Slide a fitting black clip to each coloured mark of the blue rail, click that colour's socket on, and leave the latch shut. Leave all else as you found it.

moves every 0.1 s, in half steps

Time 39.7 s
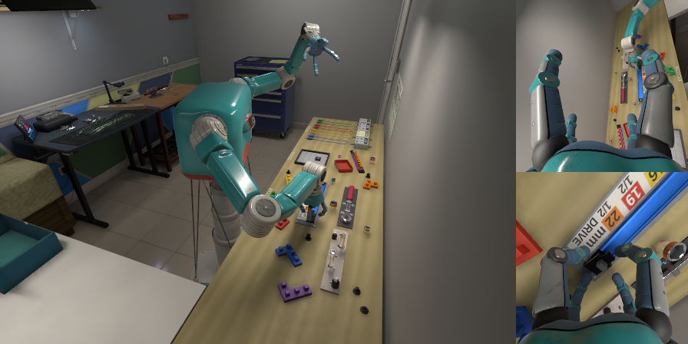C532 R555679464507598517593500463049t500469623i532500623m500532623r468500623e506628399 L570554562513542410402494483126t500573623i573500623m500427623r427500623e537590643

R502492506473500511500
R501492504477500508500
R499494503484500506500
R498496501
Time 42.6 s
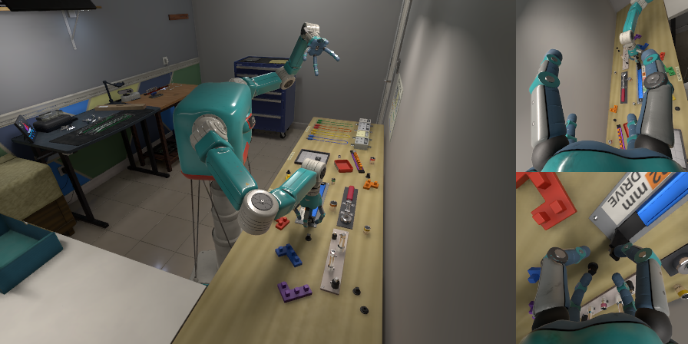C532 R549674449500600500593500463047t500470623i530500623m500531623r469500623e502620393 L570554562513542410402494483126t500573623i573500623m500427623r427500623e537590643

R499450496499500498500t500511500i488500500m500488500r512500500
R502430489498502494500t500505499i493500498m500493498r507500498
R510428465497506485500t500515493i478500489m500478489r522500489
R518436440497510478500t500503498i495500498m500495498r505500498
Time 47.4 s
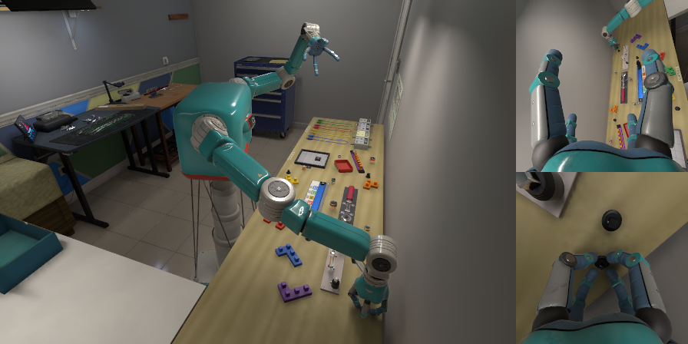C532 R577686368500600500586500448022t500482623i518500623m500518623r482500623e515616401 L570554562513542410402494483126t500573623i573500623m500427623r427500623e537590643

R499504503
R498508501e508490504
R497496499e499502498
Re496510498
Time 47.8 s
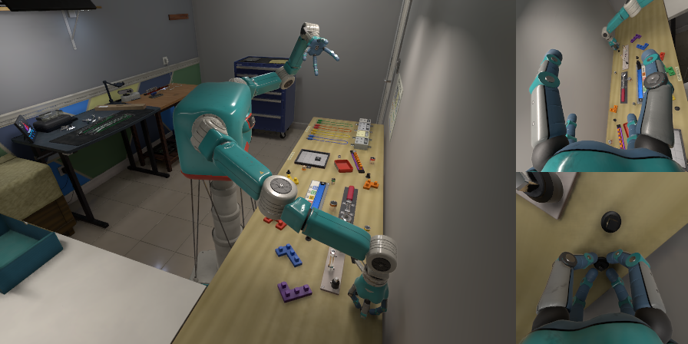C532 R577686368500600500586500449022t500482623i518500623m500518623r482500623e515616401 L570554563513542410402494483126t500573623i573500623m500427623r427500623e537590643

hold
hold
hold
R500498500
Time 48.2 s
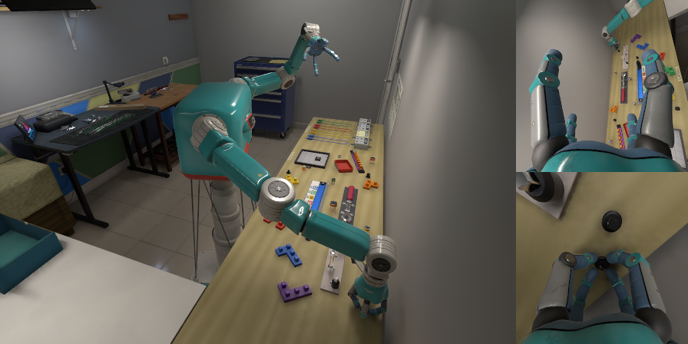C532 R577686368500600500586500448022t500482623i518500623m500518623r482500623e515616401 L570554562513542410402494483126t500573623i573500623m500427623r427500623e537590643

Rt500505500i495500500m500496500r504500500
R497492499
R497490499t500505500m500495500r505500500
Rt500505500i495500500m500495500r505500500
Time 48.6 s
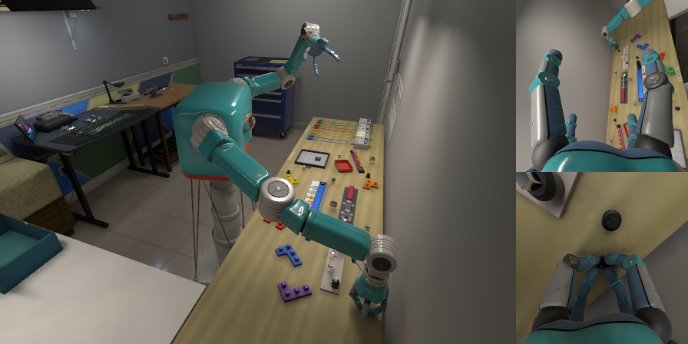C532 R577685368500600500586500448015t500486623i514500623m500515623r485500623e515616401 L570554562513542410402494483126t500573623i573500623m500427623r427500623e537590643

Rt500505500i495500500m500495500r505500500
Rt500501499i499500499m500498499r501500499
Rt500506496i491500495m500490495r509500495
hold
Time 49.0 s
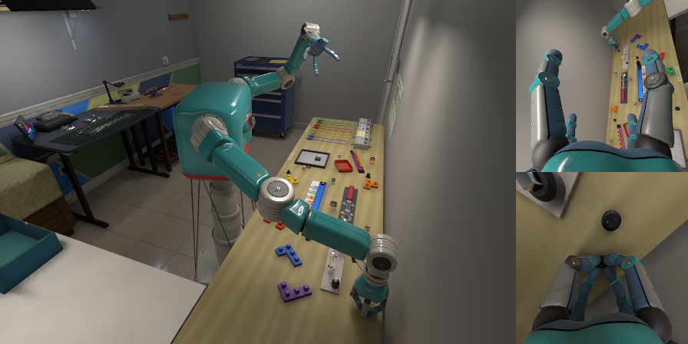C532 R577685368500600500586500448010t500489623i512500623m500513623r488500623e515616401 L570554562513542410402494483126t500573623i573500623m500427623r427500623e537590643

Rt500506497i491500496
Rt500504499m500493497r507500497
Rt500505498i491500496m500492496r509500496
Rt500506497i490500495m500491495r510500495
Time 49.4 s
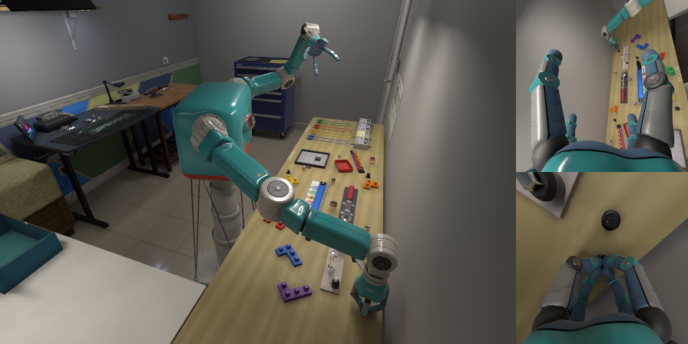C532 R577685368500600500586500448004t500491622i510500622m500509622r490500622e515616401 L570554563513542410402494483126t500573623i573500623m500427623r427500623e537590643

Rt500507496i489500494m500489494r511500494
Ri488500493m500488493r513500493
R497498499t500508495i486500492m500487492r514500492
R497490499t500509495i485500491m500486491r515500491
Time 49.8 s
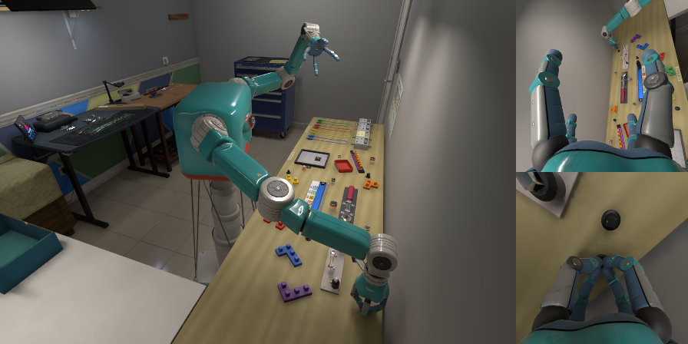C532 R577685368500600500586500448004t500492622i509500622m500509622r490500622e514616401 L570554563513542410402494483126t500573623i573500623m500427623r427500623e537590643

R499476498t500510494i484500490m500485490r516500490
R500446500i483500489m500483489r517500489
R498420504499500498500t500512493i482500488r518500488
R496408515497502495500i481500487m500481487r520500487
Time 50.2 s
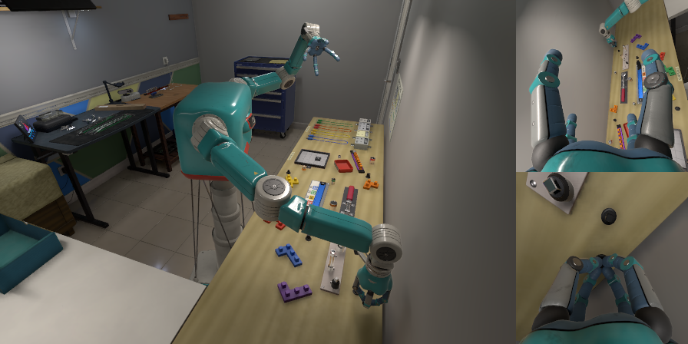C532 R578674368501600499586499448004t500492622i509500622m500509622r490500622e511611396 L570554562513542410402494483126t500573623i573500623m500427623r427500623e537590643

R491408530495504489500t500513492i480500487
R486426548492506484500
R482448563489508481500
R480466578489512476500
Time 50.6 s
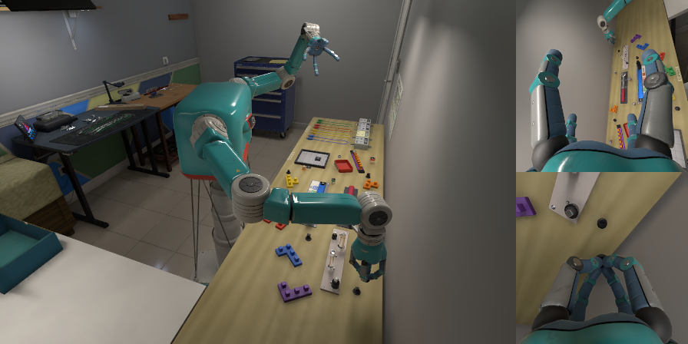C532 R575659377512599492582486445004t500492622i509500622m500509622r490500622e497604386 L570554562513542410402494483126t500573623i573500623m500427623r427500623e537590643

R476480593491514472500
R473492604494516470500
R471496608498518468500
R471498608502518470500
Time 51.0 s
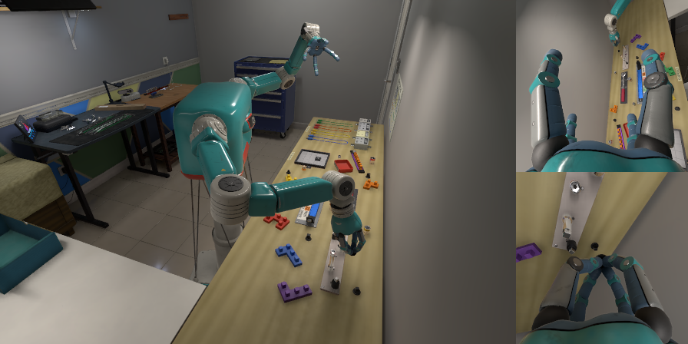C532 R570656398532593483569465437004t500492622i509500622m500509622r490500622e486601381 L570554562513542410402494483126t500573623i573500623m500427623r427500623e537590643

R474498606506516472500
R474498606512514478500
R473498604518514491500
R476498600521516503500
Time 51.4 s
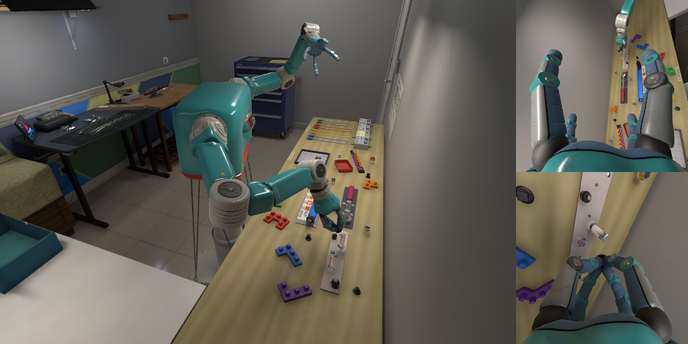C532 R565656421544589485556460427004t500492622i509500622m500509622r490500622e487605382 L570554562513542410402494483126t500573623i573500623m500427623r427500623e537590643

R479496595523516513500
R478496594522516522500e558542533
R478496594521516527500e567542542
R480500593517514529500e571534549
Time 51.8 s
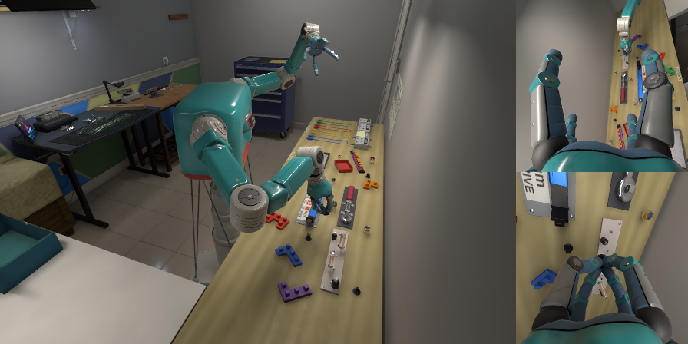C532 R560656442530595496550481415004t500492622i509500622m500509622r490500622e499614389 L570554562513542410402494483126t500573623i573500623m500427623r427500623e537590643

R480510593511514531500
R483526586508514531500
R484548573504512528500
R488564551500508522500
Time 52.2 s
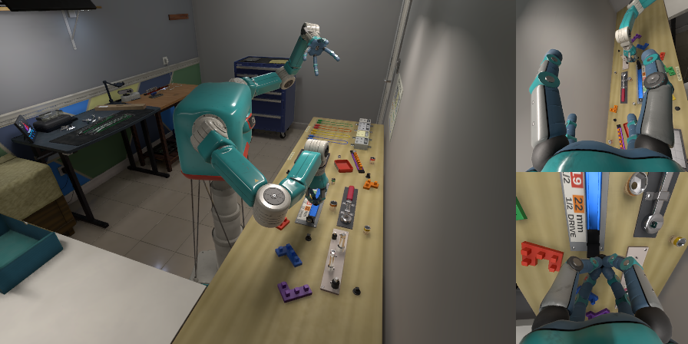C532 R556663461507600501543498410004t500492622i509500622m500509622r490500622e513622401 L570554563513542410402494483126t500573623i573500623m500427623r427500623e537590643

R493568526499504513500
R496560508501502504500
R497546499501502502500
R499528498
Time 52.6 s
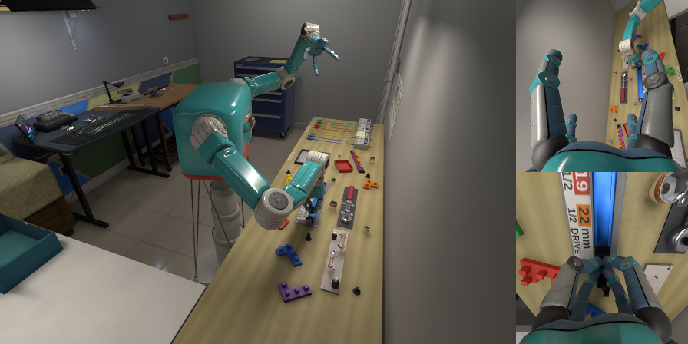C532 R555676464500600500541500409004t500492622i509500622m500509622r490500622e513628406 L570554562513542410402494483126t500573623i573500623m500427623r427500623e537590643

R498512501
hold
R499498498
R499498498
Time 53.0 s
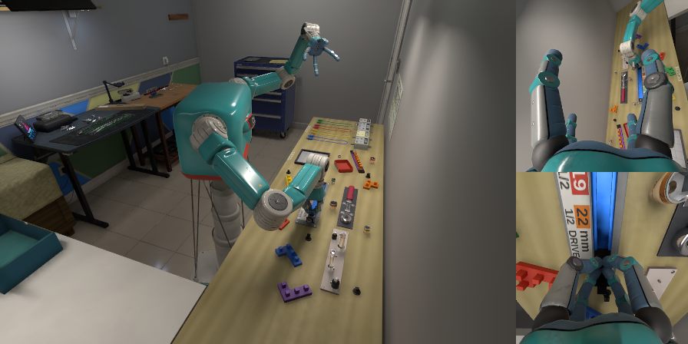C532 R555678464500600500541500409004t500492622i509500622m500509622r490500622e513629406 L570554562513542410402494483126t500573623i573500623m500427623r427500623e537590643

hold
hold
R497500499
R498504497
R498506497498498501500
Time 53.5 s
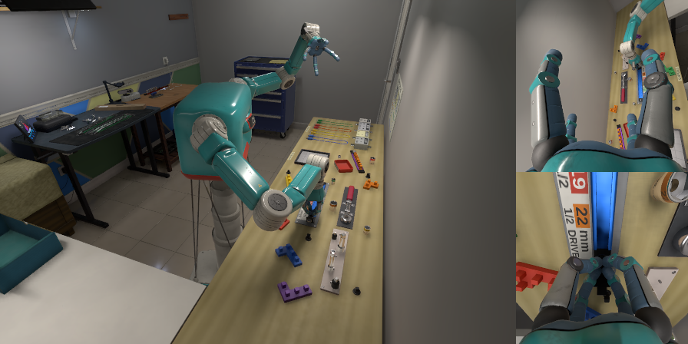C532 R555679464500600500541500409004t500492622i509500622m500509622r490500622e512629405 L570554562513542410402494483126t500573623i573500623m500427623r427500623e537590643

R498508497
R499508498500500500500
R500508500
R498508501
